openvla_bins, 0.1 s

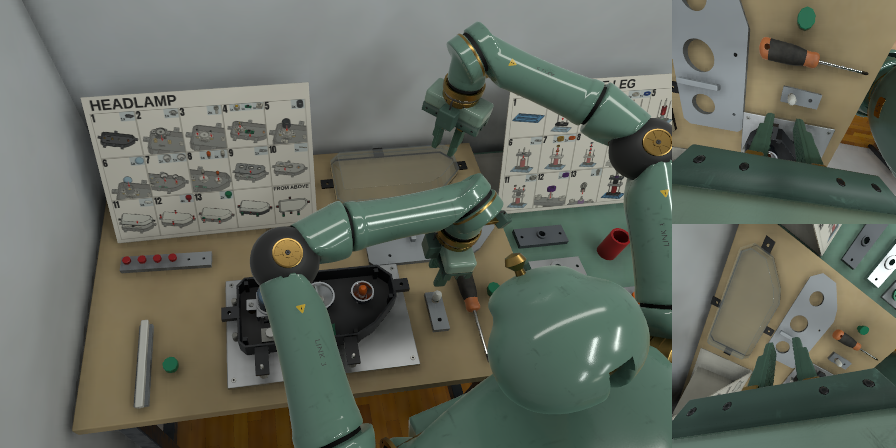R 209 -152 961, -5 57 82, 80 52 -31, 24. L 186 87 914, -7 57 82, 12 82 -56, 28. Base. Camera 902, 4 -57 -82

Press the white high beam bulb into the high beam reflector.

128 128 128 128 128 128 56 132 133 131 128 128 128 64 128 128 128
